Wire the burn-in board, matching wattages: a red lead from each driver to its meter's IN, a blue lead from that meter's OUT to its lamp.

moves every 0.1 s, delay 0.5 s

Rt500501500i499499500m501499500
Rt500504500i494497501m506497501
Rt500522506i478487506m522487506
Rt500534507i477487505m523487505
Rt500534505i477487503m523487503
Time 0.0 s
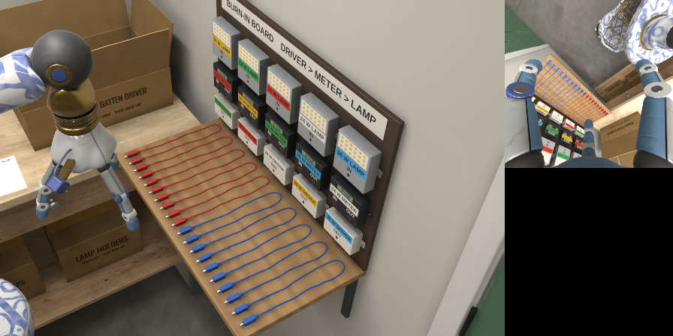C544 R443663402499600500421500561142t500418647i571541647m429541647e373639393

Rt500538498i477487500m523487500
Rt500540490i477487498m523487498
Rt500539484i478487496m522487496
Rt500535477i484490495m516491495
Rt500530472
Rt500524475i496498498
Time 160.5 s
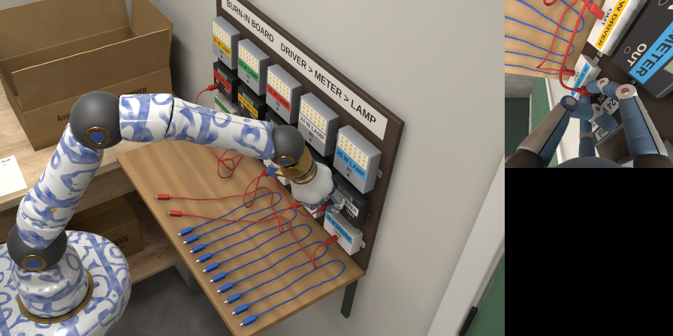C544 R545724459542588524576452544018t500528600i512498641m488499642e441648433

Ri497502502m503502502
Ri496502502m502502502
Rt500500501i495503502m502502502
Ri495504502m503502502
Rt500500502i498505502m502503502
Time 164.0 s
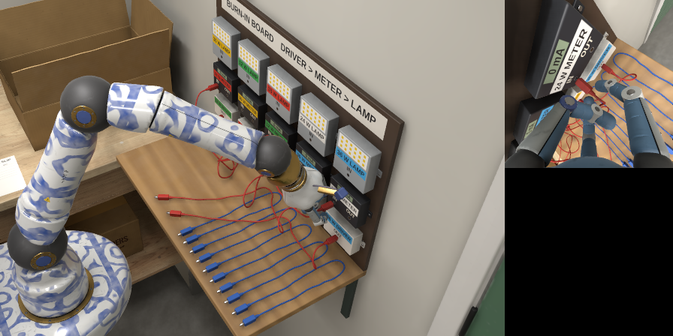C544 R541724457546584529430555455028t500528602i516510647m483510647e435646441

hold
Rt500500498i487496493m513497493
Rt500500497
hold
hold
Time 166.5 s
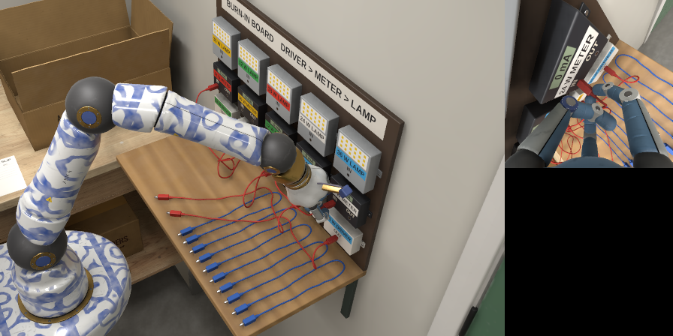C544 R543724458546584529429554454023t500528601i511511644m489510643e437648442

Ri495496502m503497502
Rt500500501i497497502m502497502
hold
Rt500500502m500499501
Rt500500502m500500501
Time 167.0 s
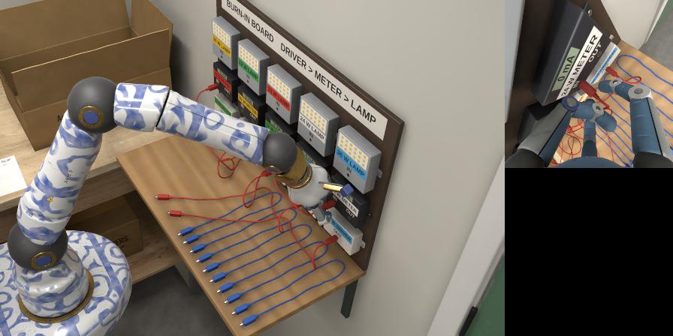C544 R544724459546584529430554454034t500528599i520513644m482513644e437648442

hold
R499499500
R496492498
R492485496500499500500
R484482498496493499500
R477484501492486498500
R472489506486477497500
R470495510482468496500
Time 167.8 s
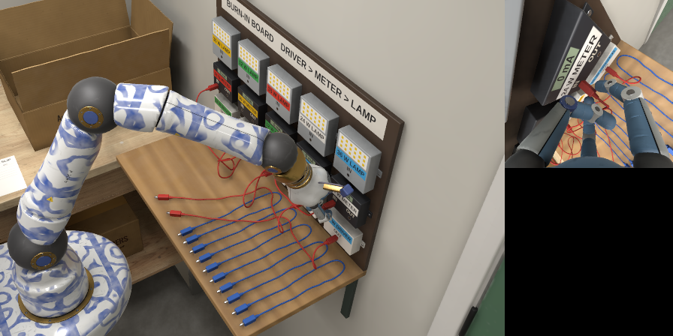C544 R544724459546584529430554454029t500528602i516510646m483510647e437648442

R471500513479460496500
R472503514478456496500
R472504514479454496500
R472505514481453496500
R472505514482452497500
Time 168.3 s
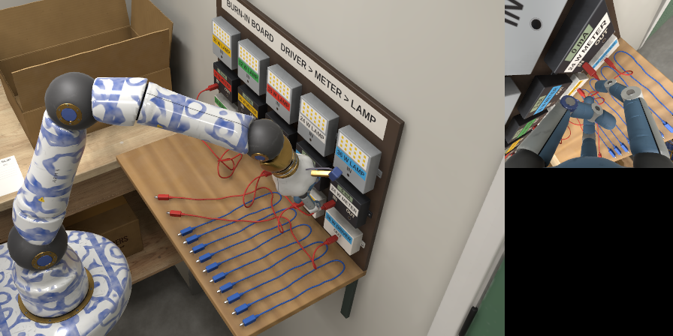C544 R535717459543586529442551436028t500528602i516510646m483510647e429643439

R472506515483451498500
R472506516485451498500
R473507515487450498500
R473508515488450499500
R473508515489450499500
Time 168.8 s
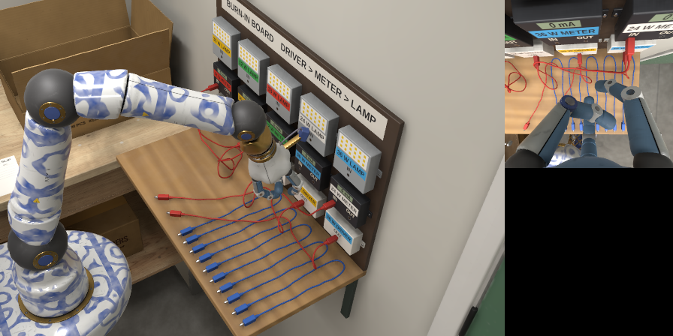C544 R519718466530592525513522403028t500528602i516510646m483510647e422641437

R472508515491449500500
R473508515493449500500
R473509515495449501500
R473509515496449501500
R473510515497449501500
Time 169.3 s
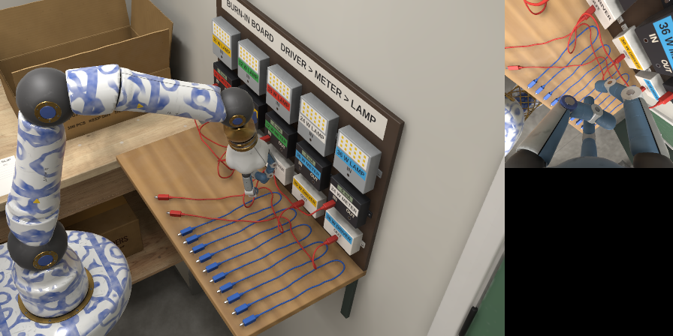C544 R504722473515597520585497447028t500528602i516510646m483510647e420640437

R473510515499448502500
R473511514501448503500
R474511514502449504500
R474511514504449504500
R474511514505449504500
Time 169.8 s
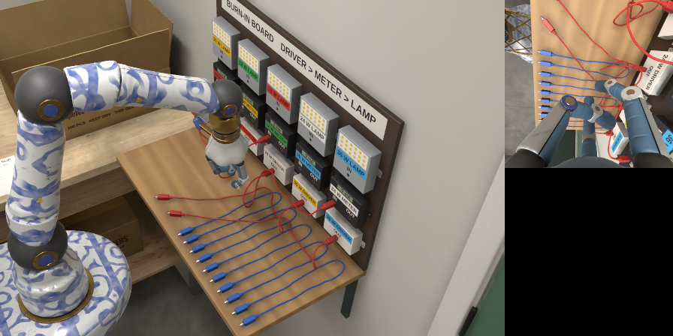C544 R489726480500599514593495536028t500528602i516510646m483510647e419640438

R473512513507449504500
R473513514509449505500
R474514513510450506500
R474514512511450506500
R474515511513451507500
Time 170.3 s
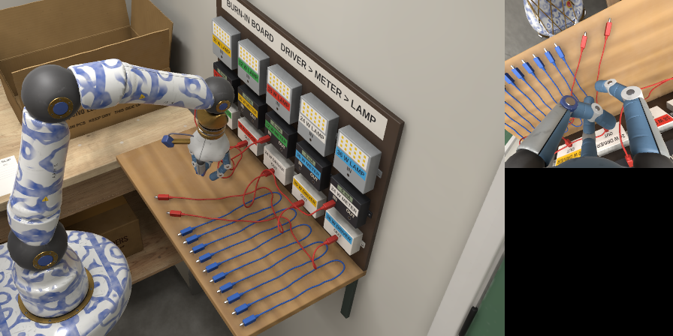C544 R475732488484598509527496596028t500528602i516510646m483510647e421641441

R475516511515452507500
R476518509516454508500
R476519507516457507500
R481518503514466506500
R487515500510475505500e508504505
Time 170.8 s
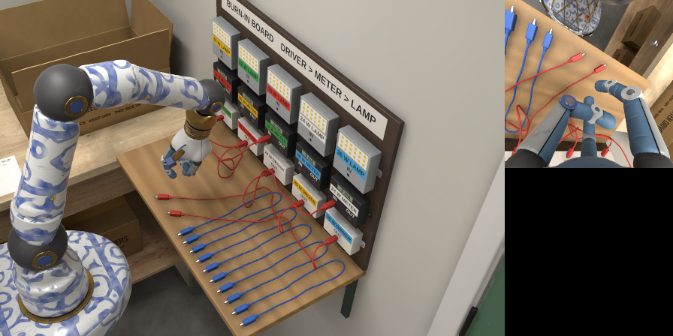C544 R460739494470595503442479579028t500528602i516510646m483510647e425643444

R494509499506486503500
hold
hold
hold
R507510500500502500500
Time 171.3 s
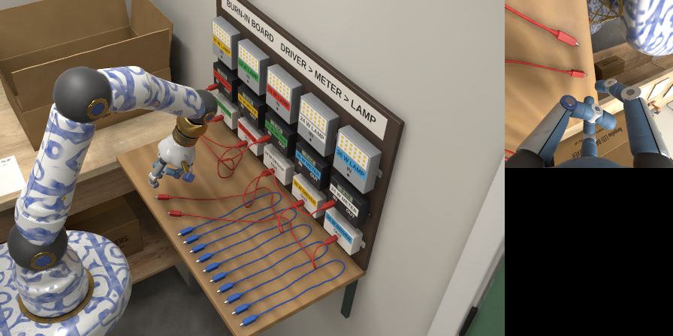C544 R448748498457590499410457509028t500528602i516510646m483510647e431646447

R514520500500503500500
R515522500500503500500
R510517500500502499500
R504512500
R502509500
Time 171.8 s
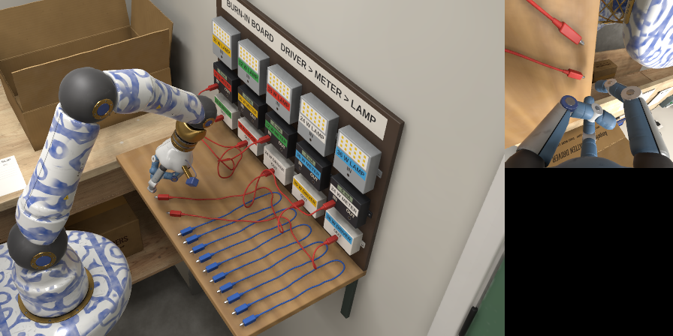C544 R446750498454589498411454496028t500528602i516510646m483510647e433647448

R501505500
hold
hold
hold
Ri494496500m506496500
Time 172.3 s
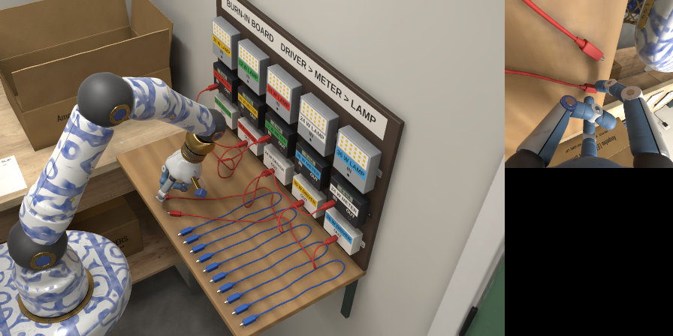C544 R451759498454589499411454499028t500528602i516510646m483510647e439651451

Ri487492493m513492493
Ri487492493m513492493
Ri487493492m513493492
Ri486496492m515496492
Ri485498492m515498492
Rt500500497m515499492
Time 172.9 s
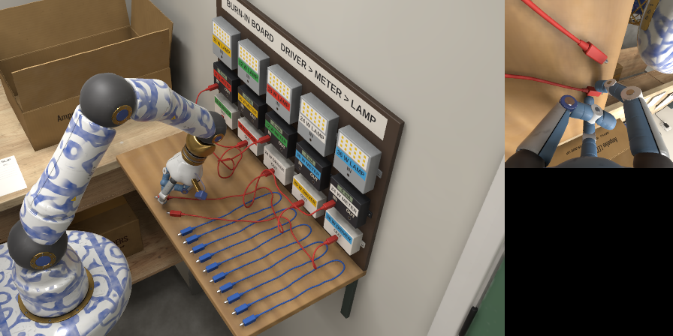C544 R452760498455589500411455499027t500528602i515509647m484509647e440651451

hold
hold
hold
R500493500499502500500
R501485501498505499500
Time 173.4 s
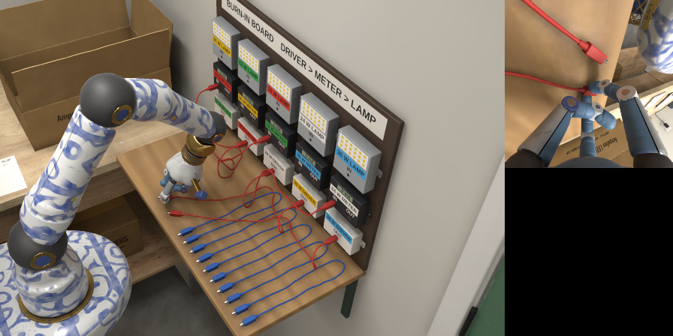C544 R452760498455589500411455499018t500528602i511502643m488502644e440651451

R502474504496512495500
R505465507494520492500
R507461510492531489500
R510463513491541488500
R513466517492545487500
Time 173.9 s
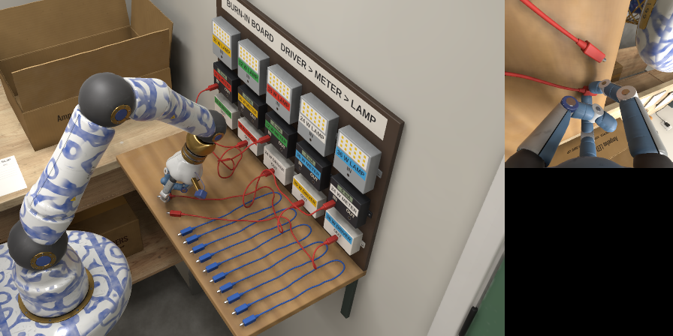C544 R452759498455589500411455500018t500528599i511502643m488502644e440651451

R516468519494547488500
R517470522497548488500
R519473523500548489500
R520476524503548490500
R522479525506548491500
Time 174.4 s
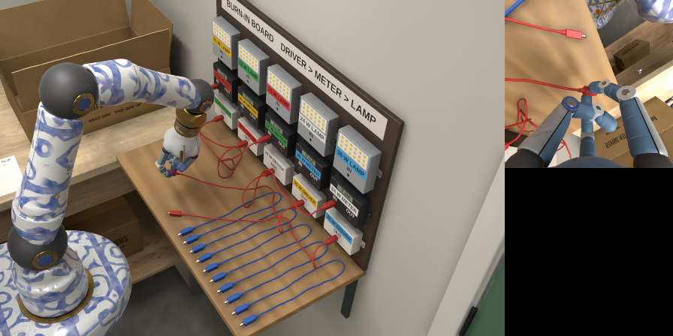C544 R456741503473596507418474551018t500528599i511502643m488502644e426643446

R523482526509547491500
R524486527512547492500
R526490528515547493500
R527494528517545493500
R526501525518540494500
